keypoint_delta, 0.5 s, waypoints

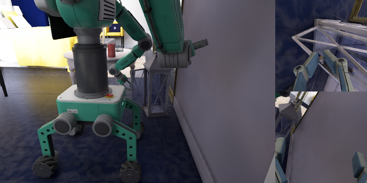R 180 90 649, 39 7 92, 85 -42 -33, 116. L -57 519 1375, 60 79 11, 68 -58 45, 11. Base. Camera 741, 0 37 93, 100 -1 0

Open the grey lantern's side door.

R500500500500500499500500499 L489494559493509475493504495 B500500500
